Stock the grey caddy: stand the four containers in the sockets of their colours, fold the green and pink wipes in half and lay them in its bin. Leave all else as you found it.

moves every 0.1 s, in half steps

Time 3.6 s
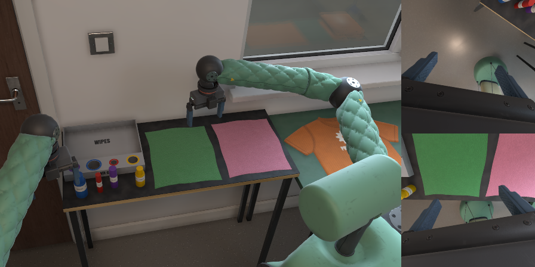C544 R520749526500600500588500548110e644720538 L416737431500600500588500548110e413706307

hold
L510516527500508500490
L522532558500516500475
L531544580500522500500
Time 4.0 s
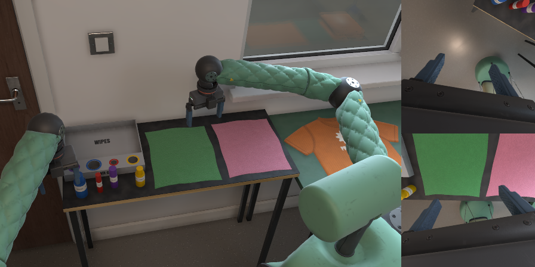C544 R520750526500600500588500548110e643720538 L418742439500600500591500541085e412703312

L535550590500526500486e493454594
R504496498 L534554592502528501500e495458601
L534554592502528501486e496466606
L534554592502526501500e497476612
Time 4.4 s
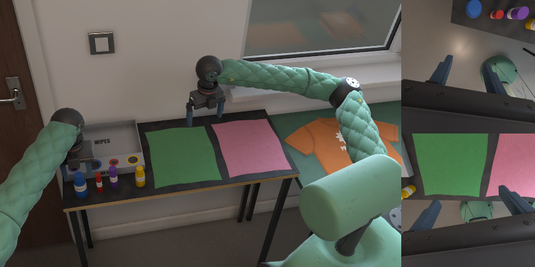C544 R520750526500600500588500548110e643720538 L424755459500600499597500522057e411695330

L534552592502526501486e500480614
L534552592503526500500e503488614
L534552592501526498492e506494616
L528544577500522500500
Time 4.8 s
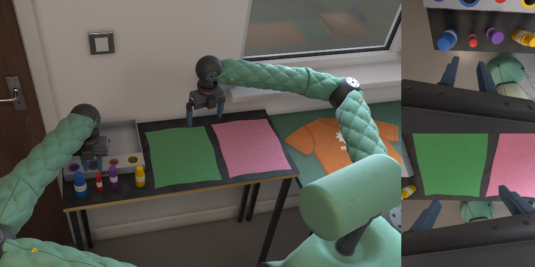C544 R520750526500600500588500548110e643720538 L431767479500600499600500504035e411691352

L521530555502516501500
L513512527503510500500
hold
L501494498502500501500
